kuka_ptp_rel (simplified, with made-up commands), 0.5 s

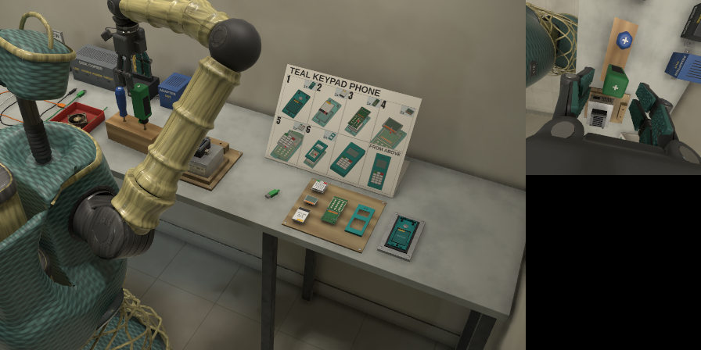R joints 144 17 76 110 140 79 -14, 472 129 262, 0 -1 -100, 100 10 0, 68. Torso joints 458. Base. Camera -520 -1082 1192, 61 45 -65, 60 -80 1

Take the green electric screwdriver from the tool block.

PTP_REL {A1 -0.94, A2 -0.31, A3 -0.96, A4 1.39, A5 -1.25, A6 -1.97, A7 0.84}
